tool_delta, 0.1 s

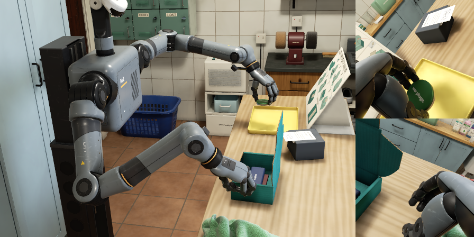R 136 725 1154, 9 95 30, 96 0 -30, 32, tips 17 22 123, 26 71 125, 6 71 124, -13 40 67. L 334 727 1861, 2 100 0, -78 2 63, 50, tips 16 -14 123, 27 -81 124, 6 -79 124, -15 -74 121. Base. Camera 1688, -2 39 92, 100 5 0

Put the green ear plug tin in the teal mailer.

R500500500500500500501t500500500i500500500m500500500r500500499 L543484495500500506485t501488499i499508499m500503500r500500500 B500500500
